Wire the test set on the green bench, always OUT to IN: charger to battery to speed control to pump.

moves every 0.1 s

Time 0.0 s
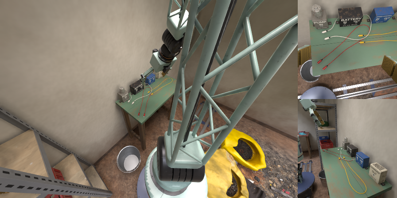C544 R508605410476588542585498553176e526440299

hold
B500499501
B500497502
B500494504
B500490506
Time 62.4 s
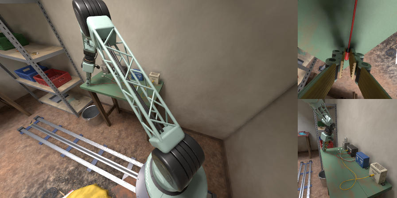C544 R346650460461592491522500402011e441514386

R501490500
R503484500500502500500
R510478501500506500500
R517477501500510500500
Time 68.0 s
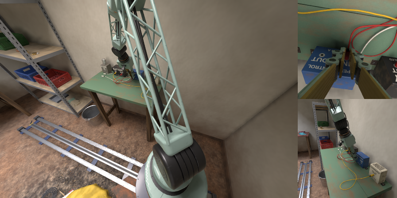C544 R457642481514592537406500534011e480479375

R503499508
hold
hold
R501499504
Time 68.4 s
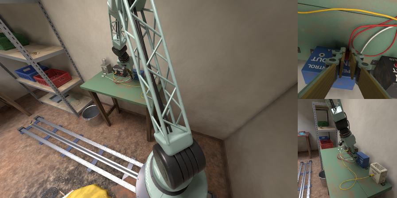C544 R457642481514592536406501534011e480479376

R500500501
R499500499
R500500499
R500500499
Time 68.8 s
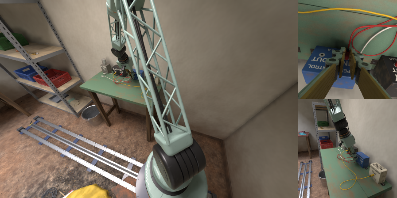C544 R456642480514591538406500534011e479479374

hold
hold
R500500500499500500512
hold
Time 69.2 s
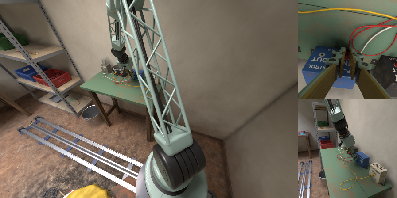C544 R456642480515591539406501534011e479479374

R500499500499500501500
hold
R500498500
R500497499
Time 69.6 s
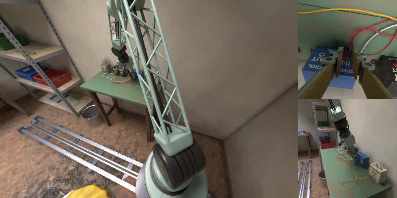C544 R456641480514591538406500534024e479479374

R499492496
R497487494500499500500
R492483494500497500500
R487481497500494500500
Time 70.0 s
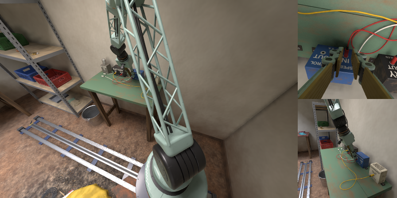C544 R455637478513591539405500532024e480476371

R480483501500489500500
R474487505500484500500
R470492508500482500500
R469493509500482500500
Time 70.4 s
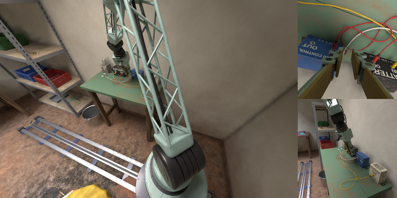C544 R445631480506591541401501512024e479474368

R469496509500481501500
R469499509500481501500
R469499509500481501500
R469500509500481501500
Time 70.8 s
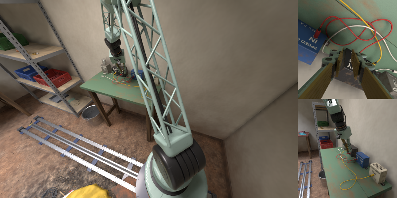C544 R431630484495592540401501485024e477476370

R470499509500480502500
R469500509500480502500
R469501509500481502500
R469501509500481502500
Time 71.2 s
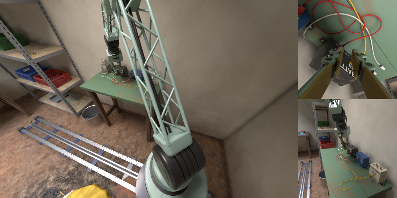C544 R418629487484592536409501458024e475480374

R470500509500481502500
R469500508500481501500
R469500508500481501500
R469500508500480502500
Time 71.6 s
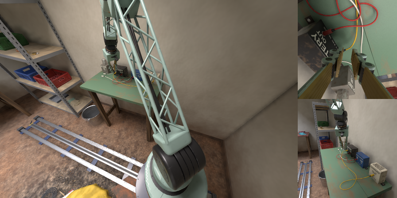C544 R405629491475592530424501435024e472486379

R469501509500481502500
R469501509501481502500
R469501508501481502500
R470500508500481502500
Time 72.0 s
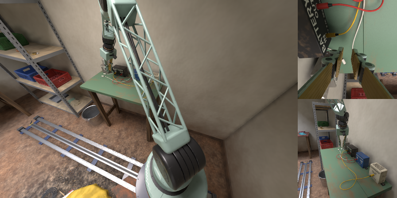C544 R392629495467592522445501416024e468494385

R469502509500481501500
R469504509500481501500
R469505508500481502500
R471506508500482502500
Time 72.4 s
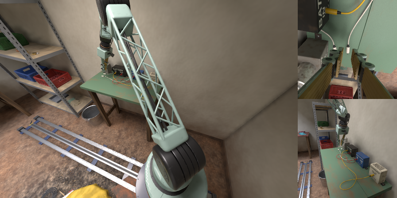C544 R379631498463592511471500404024e462506393

R476506507500485502500
R482505505501489502500
R490503503501494502500
R495500502
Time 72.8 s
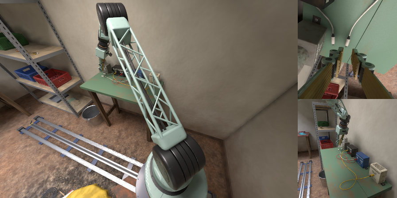C544 R371632501461592505488500401024e458516399

R499501501500500501500
hold
hold
hold
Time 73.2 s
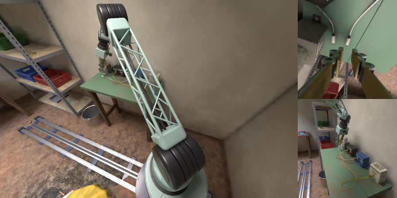C544 R370632501460592505488500401024e458517399

R500502500
R500506500500502500500
R500516500500505500500
R500526499500508500500
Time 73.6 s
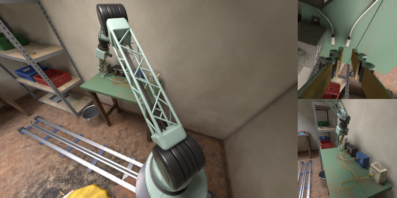C544 R370635501460592506485500401024e457517399

R500532500500509500500
R500531499501508500500
R500524500501506500500
R500515500
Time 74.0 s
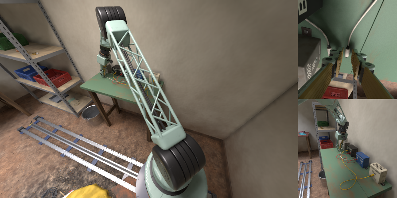C544 R370648501461591510474500404024e456519400

R500508500
hold
hold
R500501500
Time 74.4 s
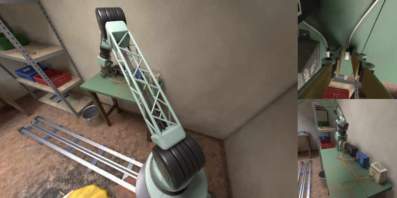C544 R370650501461592511473500404024e455520400

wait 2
R500501500500500500490
R500501500500500500490
R500501500500500500490
R500501500500500500480
R500500500
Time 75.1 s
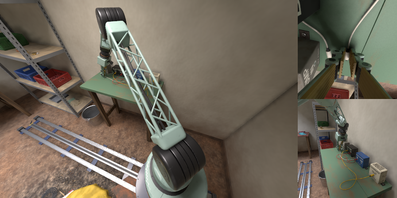C544 R370650501461592511473500404012e455520400

hold
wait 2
R500499500
R500497500
R501490500500501500500
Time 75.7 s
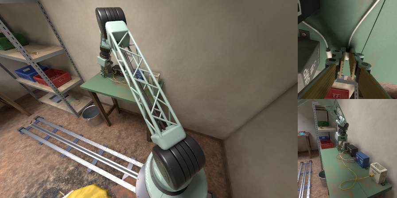C544 R370650501461592511473500404012e455520400

R503483499500502500500
R511477495500505500500
R520475492500509500500
R529475488499514499500
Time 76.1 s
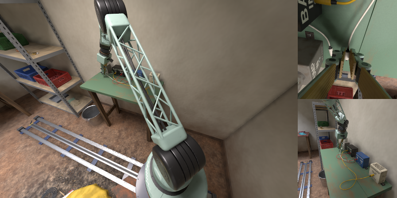C544 R375641499461591515466500406012e459510395

R536477486499518499500
R539482484499519498500
R540486484499519498500
R539490483498519498500
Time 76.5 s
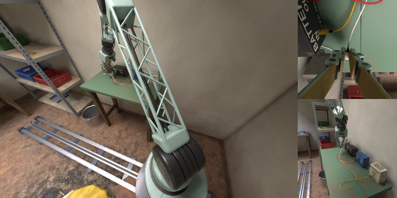C544 R390633493466591524442500419012e467493384

R539494484498520498500
R539495484499520498500
R539497484499520498500
R539498483499520498500
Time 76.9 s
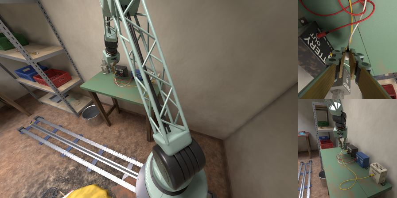C544 R407631486474591533421499439012e473482375

R540499484499520498500
R540500484498520498500
R540501484498520498500
R540502485499520498500
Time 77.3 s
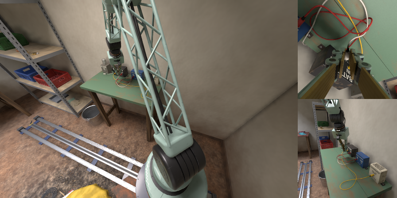C544 R424630478484591538407498464012e478475368

R540503485499520498500
R540504485499520498500
R540505484499520498500
R540507484499520498500
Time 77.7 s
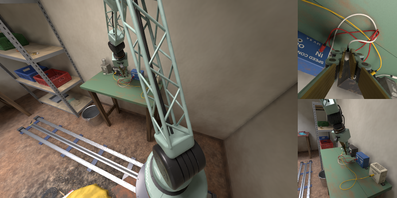C544 R441632472495591541400498492012e482470364

R540507485499521498500
R540508485499521498500
R540509485499520498500
R538510488499518498500
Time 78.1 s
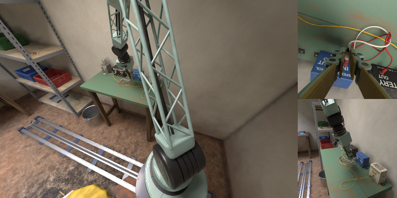C544 R458635465507591540402498521012e485468362

R534511493499516498500
R526512503499512498500
R518512512499507498500
R511511515
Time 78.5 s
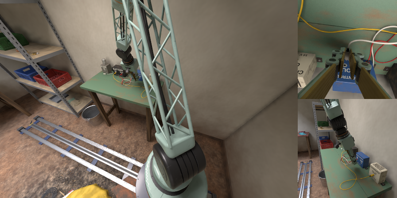C544 R469640465514592537407499537012e487470366

R507508514
R504504509
hold
R500500501
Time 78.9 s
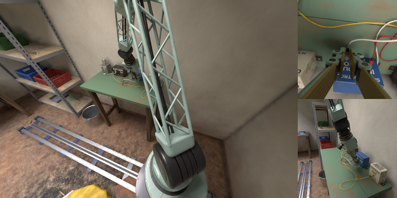C544 R471642469515592537407500538012e487472369

hold
hold
hold
hold
R500500503
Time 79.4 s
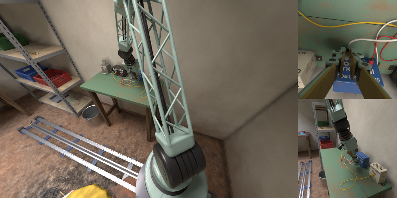C544 R471642469515592537407500538012e487472369

R501499505
R502500506
R502499505
R502500505
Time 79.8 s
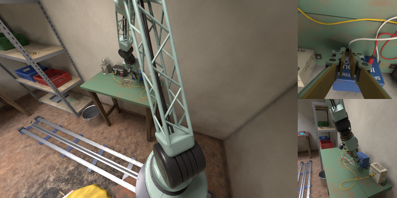C544 R471642471515592537407500538012e487473370

R502500504
R502500505
R502499505
R502499506
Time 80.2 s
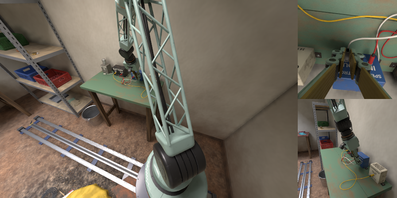C544 R472642473515592537408500538012e488474371

R502499507
R502499508
R503500508
R503500509
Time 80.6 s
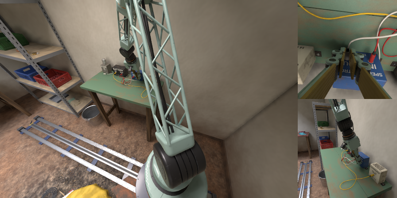C544 R473642474515592536407500538012e488474372

R503499509
hold
hold
hold
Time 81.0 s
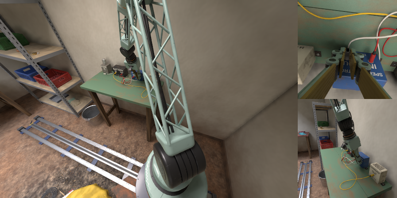C544 R473642475515593535407500538012e489474373

R501500504
R500500500
R499500499
R499500498
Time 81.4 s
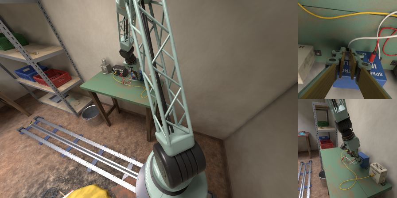C544 R473642474515591539407500538012e488474372

hold
hold
R501500499501500500510
R500500500497500500506
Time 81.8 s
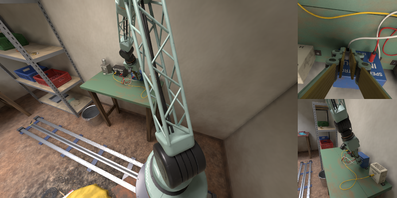C544 R473642474515591539407499538012e488474371

R500499500
hold
R500499499
R500498498
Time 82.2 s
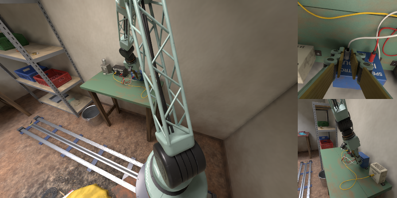C544 R473641474515592537407500538018e488474372

R498492496
R496485494501500500500
R489478493502500500500
R482473493503500499500
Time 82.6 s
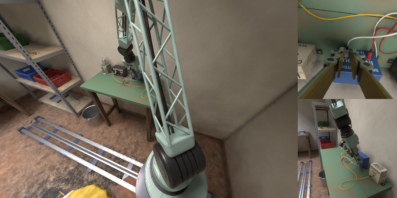C544 R470636472515591538407499538018e488471367

R471472496504500498500
R461474501506500497500
R454481508507499497500
R451488513507499497500
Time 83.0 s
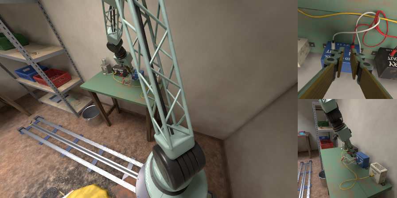C544 R455625472518587545407500537018e480468360

R450493517508499497500
R448496518509499497500
R448498519509498497500
R449501521509498497500
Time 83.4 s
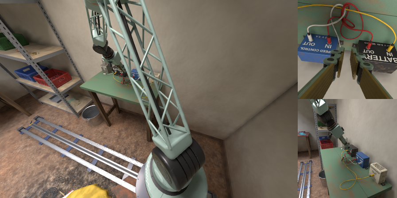C544 R434622480522581554407501536018e466475362

R451505522509498497500
R450508522510498498500
R450511522510499498500
R451512522510499498500
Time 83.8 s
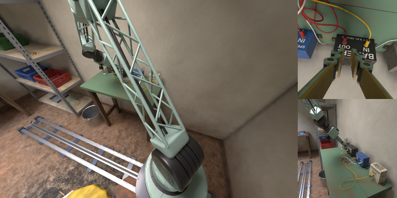C544 R413625489525574563407501536018e450487366

R452513523510498498500
R453515524509498498500
R455518526508498498500
R459520526507498498500
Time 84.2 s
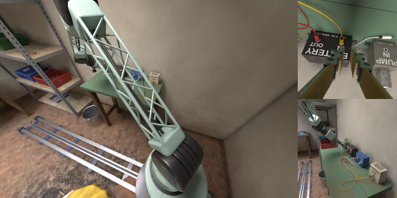C544 R393631498527566570406501535018e435504371

R468518523507498499500
R477515517
R487509510504498501500
R494504505
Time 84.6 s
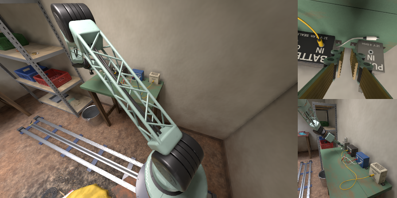C544 R382638506528562573406501535018e427517375

R499501502
hold
hold
hold
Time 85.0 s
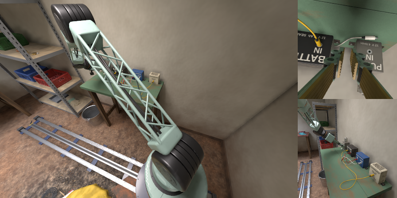C544 R382638506527561575406500534018e427517376

R501502502500500500504
R502505504
R504512509
R506517513
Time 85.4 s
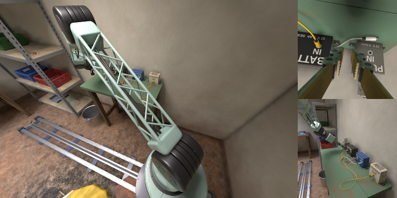C544 R383640508527561574406500534022e427518377

R506521515
R505519512
R503516508
R502512504501499500500
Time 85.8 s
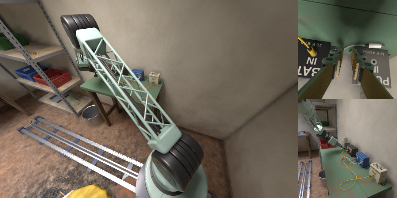C544 R385648513527561574406500534021e426525382

R501508502
R501506502
hold
hold
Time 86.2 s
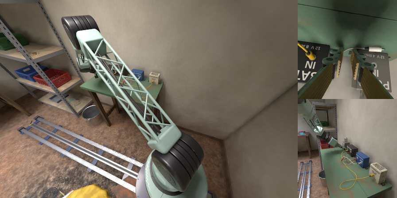C544 R385650513526561575406500533021e426526382

R501502502499500500479
R501503503
R501503503500501500500
hold
